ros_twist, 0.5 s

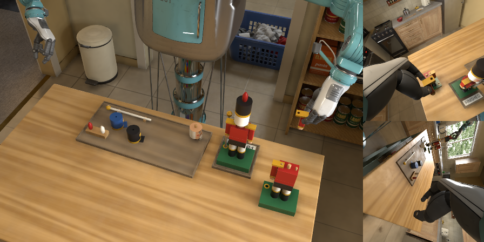R 392 -423 1095, 57 -13 -81, 23 97 1, 18, tips 15 24 125, 15 70 125, 7 43 74. L 427 514 1199, -19 -33 -93, -97 -8 23, 5, tips 16 -32 124, 16 -60 125, 7 -45 63. Base. Camera 1231 488 1972, -62 -27 -73, -39 92 -1

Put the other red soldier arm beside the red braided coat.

right_twist: {linear: {x: -0.004, y: -0.043, z: -0.005}, angular: {x: 0.00, y: 0.00, z: -0.01}}
right_gripper: {position: 0.018}
right_thumb: {thumb_x: 0.000, thumb_y: 0.000, thumb_z: 0.000}
right_index: {index_x: 0.000, index_y: 0.000, index_z: 0.000}
right_middle: {middle_x: 0.000, middle_y: 0.000, middle_z: 0.000}
left_twist: {linear: {x: 0.133, y: 0.088, z: -0.170}, angular: {x: -0.03, y: -0.30, z: -0.04}}
left_gripper: {position: 0.000}
left_thumb: {thumb_x: 0.000, thumb_y: 0.000, thumb_z: 0.000}
left_index: {index_x: 0.000, index_y: 0.000, index_z: 0.000}
left_middle: {middle_x: 0.000, middle_y: 0.000, middle_z: 0.000}
cmd_vel: {linear: {x: 0.000, y: 0.000}, angular: {z: 0.000}}
